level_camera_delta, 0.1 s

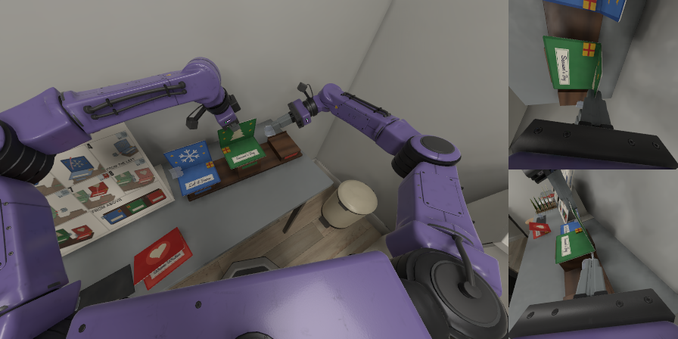R 81 445 503, -88 42 -21, -23 0 97, 0. L -65 387 434, 23 91 33, -42 -22 88, 0. Base. Camera 575, 0 83 56, 100 0 0

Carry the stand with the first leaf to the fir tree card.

R487505496501500500501 L494496514486500492499 B500500500
